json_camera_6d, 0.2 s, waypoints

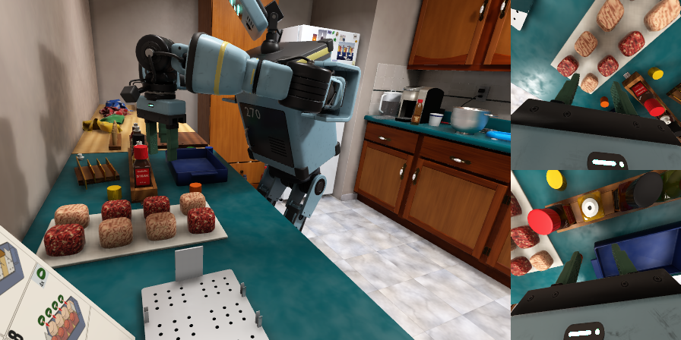R -291 -106 892, -10 94 32, -38 -33 87, 57. L -213 -41 650, -8 94 33, -81 -25 53, 58. Base. Camera 378, 7 -94 -32
{"right": {"position": [-0.291, -0.106, 0.892], "rotation": [-0.922, 0.036, -0.386, -0.376, -0.331, 0.866], "gripper": 0.057}, "left": {"position": [-0.213, -0.041, 0.650], "rotation": [-0.581, 0.227, -0.781, -0.810, -0.251, 0.530], "gripper": 0.058}, "base": [0.000, 0.000, 0.000]}

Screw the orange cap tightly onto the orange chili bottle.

{"right": {"position": [-0.263, -0.078, 0.885], "rotation": [-0.708, 0.163, -0.687, -0.700, -0.293, 0.652], "gripper": 0.058}, "left": {"position": [-0.213, -0.041, 0.650], "rotation": [-0.581, 0.227, -0.781, -0.810, -0.251, 0.530], "gripper": 0.058}, "base": [0.000, 0.000, 0.000]}
